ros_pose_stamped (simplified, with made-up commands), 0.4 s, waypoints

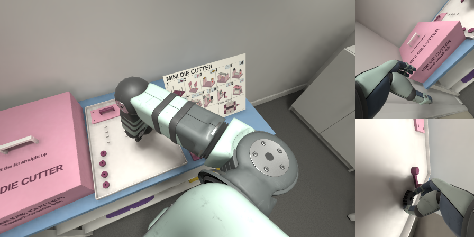R 501 -308 16, -19 -48 -86, 92 -38 0, 16, tips 13 19 104, 13 59 105, 5 36 56, -9 34 50. L 391 410 246, 3 -2 -100, -94 35 -4, 73, tips 13 3 105, 17 -82 106, 4 -82 105, -11 -82 102. Base. Head -45 56. Camera 105 -48 740, 39 -40 -83, -71 -71 0
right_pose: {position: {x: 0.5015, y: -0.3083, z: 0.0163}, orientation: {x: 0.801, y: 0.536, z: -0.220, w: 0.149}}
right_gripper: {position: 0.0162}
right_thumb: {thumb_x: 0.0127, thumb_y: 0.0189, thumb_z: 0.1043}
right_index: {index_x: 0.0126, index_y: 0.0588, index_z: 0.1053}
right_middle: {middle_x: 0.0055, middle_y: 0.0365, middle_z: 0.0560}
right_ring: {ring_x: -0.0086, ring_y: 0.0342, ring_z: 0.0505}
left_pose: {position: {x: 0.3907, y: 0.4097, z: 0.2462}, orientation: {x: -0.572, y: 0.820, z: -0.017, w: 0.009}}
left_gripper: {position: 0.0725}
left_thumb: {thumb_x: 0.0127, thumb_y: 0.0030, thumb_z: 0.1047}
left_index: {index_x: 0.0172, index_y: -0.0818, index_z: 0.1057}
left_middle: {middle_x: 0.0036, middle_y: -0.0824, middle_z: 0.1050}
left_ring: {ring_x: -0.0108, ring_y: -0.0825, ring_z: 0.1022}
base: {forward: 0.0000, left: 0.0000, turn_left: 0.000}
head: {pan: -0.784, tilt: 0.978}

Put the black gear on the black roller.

right_pose: {position: {x: 0.4991, y: -0.3068, z: 0.0539}, orientation: {x: 0.805, y: 0.543, z: -0.192, w: 0.143}}
right_gripper: {position: 0.0011}
right_thumb: {thumb_x: 0.0135, thumb_y: 0.0302, thumb_z: 0.1016}
right_index: {index_x: 0.0138, index_y: 0.0473, index_z: 0.1025}
right_middle: {middle_x: 0.0055, middle_y: 0.0370, middle_z: 0.0538}
right_ring: {ring_x: -0.0086, ring_y: 0.0354, ring_z: 0.0475}
left_pose: {position: {x: 0.3905, y: 0.4096, z: 0.2463}, orientation: {x: -0.572, y: 0.820, z: -0.017, w: 0.008}}
left_gripper: {position: 0.0729}
left_thumb: {thumb_x: 0.0131, thumb_y: 0.0032, thumb_z: 0.1046}
left_index: {index_x: 0.0171, index_y: -0.0812, index_z: 0.1057}
left_middle: {middle_x: 0.0037, middle_y: -0.0822, middle_z: 0.1050}
left_ring: {ring_x: -0.0108, ring_y: -0.0827, ring_z: 0.1022}
base: {forward: 0.0000, left: 0.0001, turn_left: 0.000}
